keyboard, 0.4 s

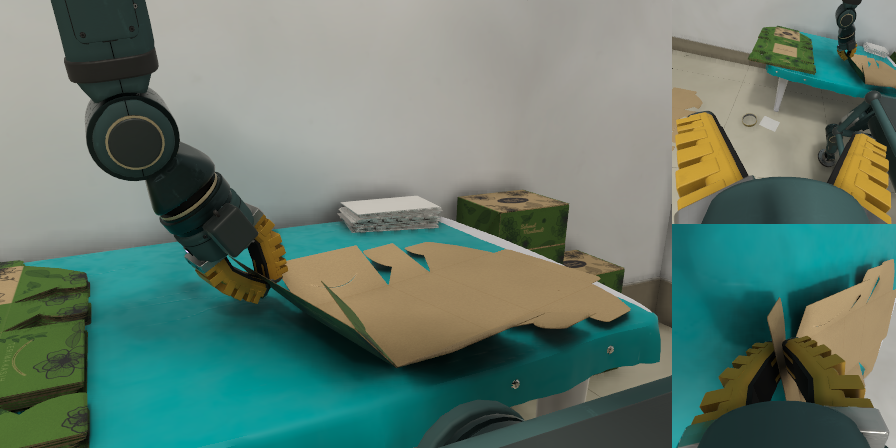R -79 213 538, 47 81 35, 65 -58 48, 0. L -140 32 -147, -34 39 85, 92 -5 39, 87. Camera 604, 0 28 96, 100 1 0

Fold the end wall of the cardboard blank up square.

R> d17 r8 w10 k14 j19
